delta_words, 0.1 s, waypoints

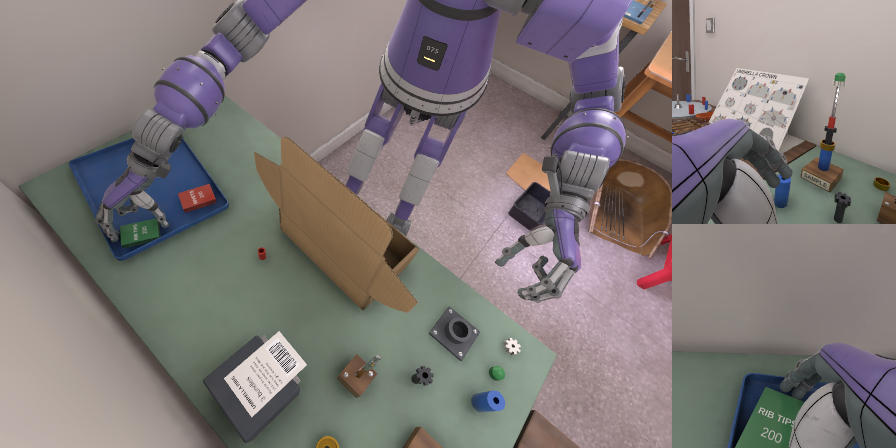R -363 664 371, 12 94 -32, -94 0 -34, 86, tips 15 -3 125, 24 97 126, 6 97 125, -10 40 66. L 375 512 229, -63 71 -33, -22 24 94, 54, tips 15 -12 124, 24 -81 125, 7 -81 126, -10 -40 66. Base. Camera 686, 9 85 52, 99 -11 0

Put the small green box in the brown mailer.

R down 1 tipaway 0 close 16t500509500i500490500m500490500r500501499 L tipaway 0 open 1t500500500m500499500r500500500 B500500500
